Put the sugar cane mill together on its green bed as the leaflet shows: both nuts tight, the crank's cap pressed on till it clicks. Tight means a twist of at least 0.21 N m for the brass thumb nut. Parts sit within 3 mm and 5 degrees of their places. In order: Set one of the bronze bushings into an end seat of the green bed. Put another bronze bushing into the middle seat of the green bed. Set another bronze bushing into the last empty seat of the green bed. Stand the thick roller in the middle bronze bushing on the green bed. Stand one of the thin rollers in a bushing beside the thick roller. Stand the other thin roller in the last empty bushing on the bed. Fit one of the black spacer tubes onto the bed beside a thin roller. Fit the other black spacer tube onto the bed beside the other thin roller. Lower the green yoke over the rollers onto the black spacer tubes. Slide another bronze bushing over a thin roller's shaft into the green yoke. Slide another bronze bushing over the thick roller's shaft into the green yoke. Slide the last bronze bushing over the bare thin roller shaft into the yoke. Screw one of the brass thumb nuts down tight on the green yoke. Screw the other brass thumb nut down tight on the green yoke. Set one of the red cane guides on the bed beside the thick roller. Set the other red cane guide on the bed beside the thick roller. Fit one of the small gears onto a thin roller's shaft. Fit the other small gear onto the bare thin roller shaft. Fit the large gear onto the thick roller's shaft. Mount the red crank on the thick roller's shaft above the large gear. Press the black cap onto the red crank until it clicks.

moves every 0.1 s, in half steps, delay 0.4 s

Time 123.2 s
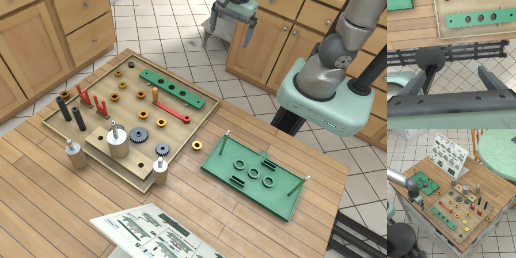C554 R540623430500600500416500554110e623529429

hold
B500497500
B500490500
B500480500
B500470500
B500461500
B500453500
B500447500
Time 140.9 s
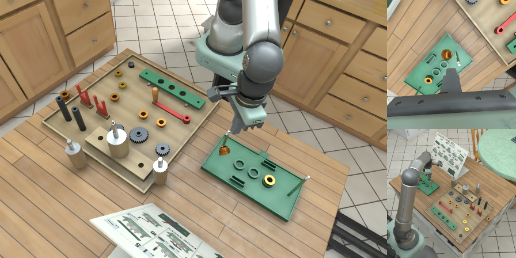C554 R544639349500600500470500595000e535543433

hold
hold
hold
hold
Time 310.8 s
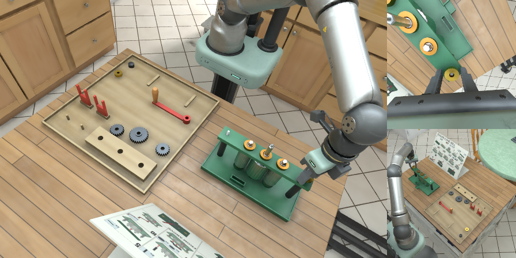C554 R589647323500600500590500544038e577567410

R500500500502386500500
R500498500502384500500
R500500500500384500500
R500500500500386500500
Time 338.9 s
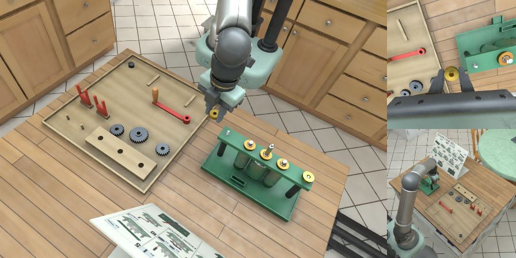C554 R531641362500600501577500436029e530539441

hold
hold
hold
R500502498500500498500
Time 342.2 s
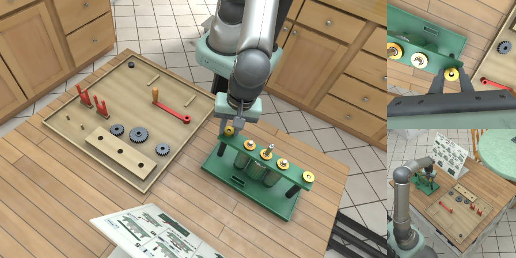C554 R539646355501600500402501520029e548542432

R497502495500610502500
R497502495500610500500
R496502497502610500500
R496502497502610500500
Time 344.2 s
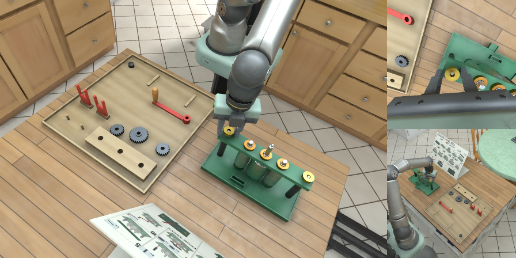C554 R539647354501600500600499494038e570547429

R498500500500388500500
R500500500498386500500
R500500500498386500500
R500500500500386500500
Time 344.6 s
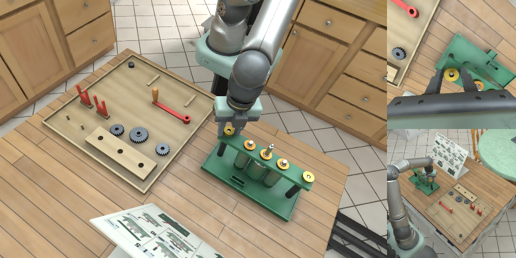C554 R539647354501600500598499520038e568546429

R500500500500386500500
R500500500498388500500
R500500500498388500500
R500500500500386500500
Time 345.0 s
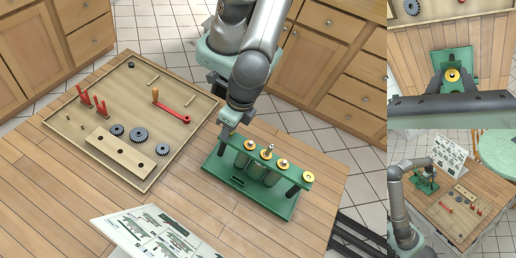C554 R539647354501600500548500588038e561544430

R500500500500386500500
R500500500500386500500
R500500500500386500500e481498502
R500500500498386500500
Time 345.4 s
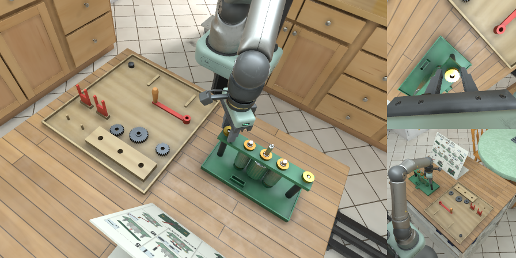C554 R539647354501600500464501593038e554543431

R500500500498388500500
R500500500500388500500
R500500500500386500500
R500500500500386500500
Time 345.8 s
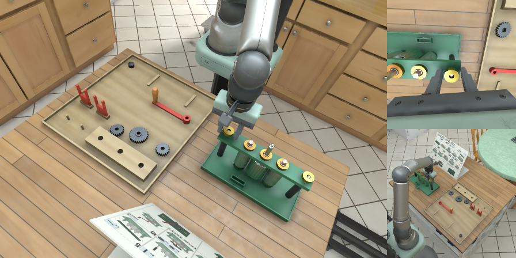C554 R539647354501600500405501532038e549542432

R500500500500386500500
R500500500498386500500
R500500500498386500500
R500500500498388500500
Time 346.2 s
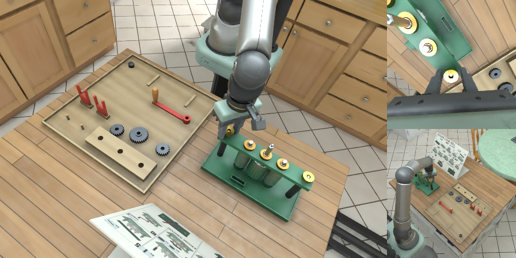C554 R539647354501600500414501449038e543542432

R500500500500388500500e482504500
R500500500500386500500
R500500500498386500500
R498500500498388500500
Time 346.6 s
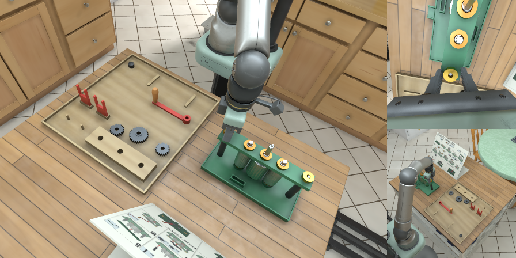C554 R539647354501600500484500401038e538543433

R500500500498386500500
R502500500500412500500
R500500500500458500500
hold
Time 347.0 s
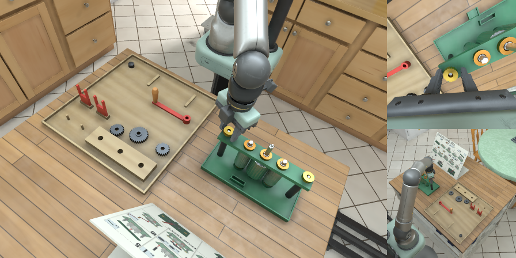C554 R539647354501600500565500424038e533544433

hold
R500500500500502500462
hold
hold
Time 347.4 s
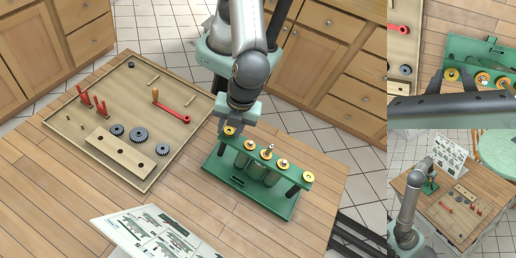C554 R539647354501600500597499476038e528545433

hold
R500500500500508500500
R500500500500548500500
R500500500500592500500
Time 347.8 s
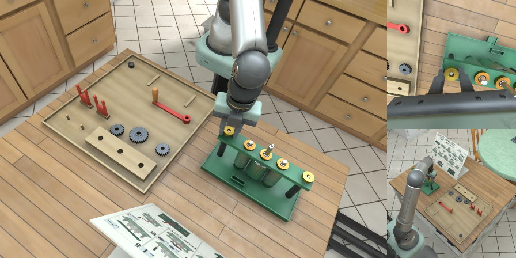C554 R539647354501600500597499476028e528545433

R500500500502610500500
R500500500502612498500
R502500500500614500500
R502500498500614500500
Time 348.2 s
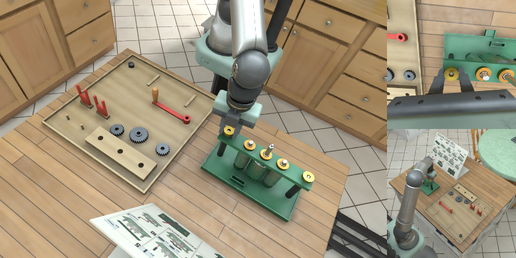C554 R539647354501600500588499452028e529544433

R502500498502614500500
R502500498502614500500
R503500496502614500500
R503500496500612500500
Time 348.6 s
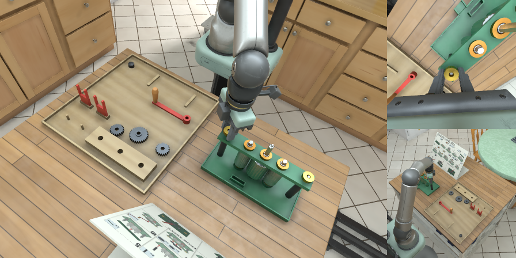C554 R539647355501600500520500402028e535543433

R501500494500612500500e531500496
R501500494500614498500
R501500494500614498500
R499500494500614500500
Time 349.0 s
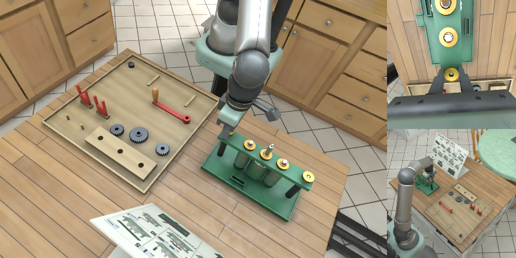C554 R539647355500600500438500421028e540542433

R499500494500614500500
R499500494500614500500
R497500493500614500500
R497502493500614500500
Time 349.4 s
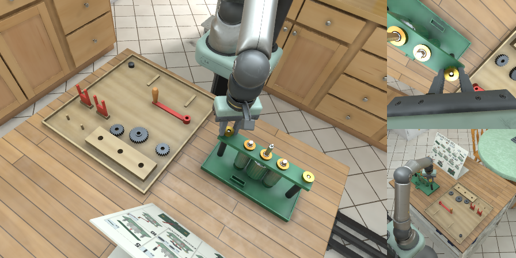C554 R539647355501600500400501496028e546542432

R497502493500614500500
R497502495500614502500
R495502495502614502500
R495502497502614500500e534508493
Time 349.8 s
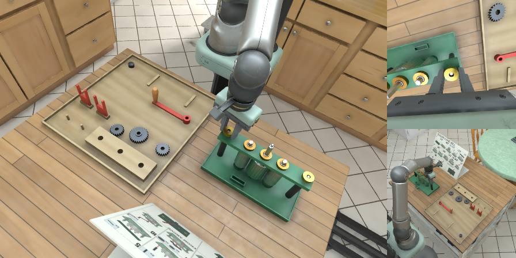C554 R540647355501600501433500574028e552543432

R495500497502614502500
R496500497502614502500
R496500499502612500500
R496502499502612500500
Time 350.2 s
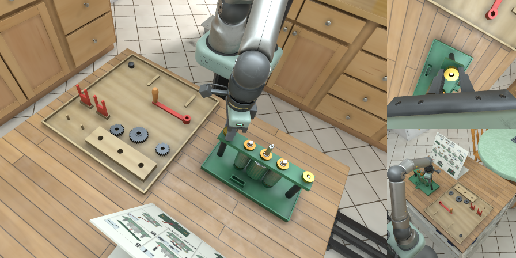C554 R540647355502600500513500599028e557543431

R496502499502614500500
R498500500502606500500
R498500500502566500500
hold
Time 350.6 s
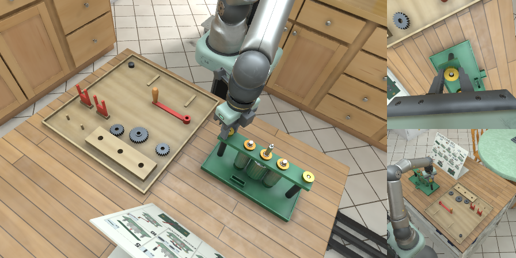C554 R540647354501600500584499554028e564545430

hold
R498500500500500500500
hold
R500500500500500500510
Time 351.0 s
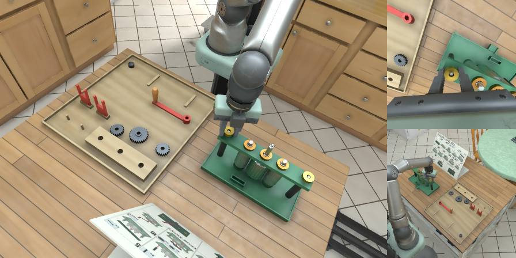C554 R539647354501600500600499495028e570547429

hold
R500500500500492500500
R500502500500452500500
R500500502500410500500
R500500502500390500500
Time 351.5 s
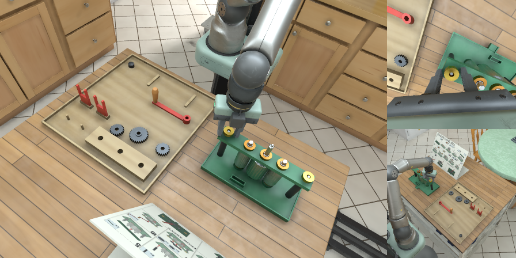C554 R539647354501600500600499495038e570547429

R500500500500386500500
R500500498498386500500
R500500500498388500500
R500500500500388500500
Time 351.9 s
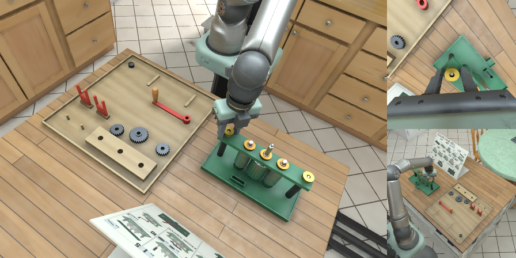C554 R539647354501600500591499541038e567546429

R500500500500386500500
R500500500500386500500
R500500500500388500500
R500500500498386498500e479498502
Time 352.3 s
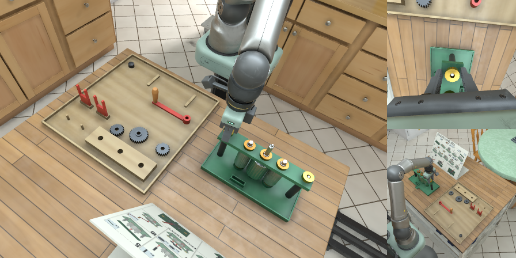C554 R539647354501600500528500596038e560544430

R500500500498386498500
R500500500500388500500
R500500500500388502500
R500500500498386500500
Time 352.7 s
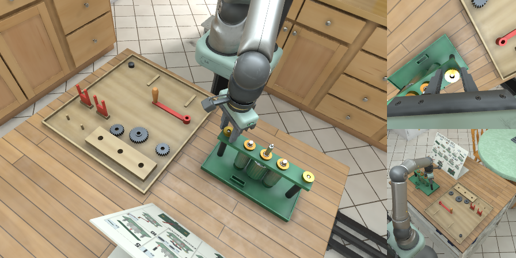C554 R539647354501600500444500583038e553543431

R500500500498386500500
R500500500500386500500
R502500500500386500500
R500500500500386500500
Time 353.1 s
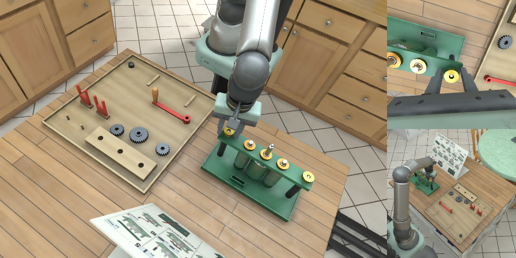C554 R539647354501600500401501511038e549543432

R498500500498388500500
R500500500498388500500
R500500502498386500500
R500500500500386500500
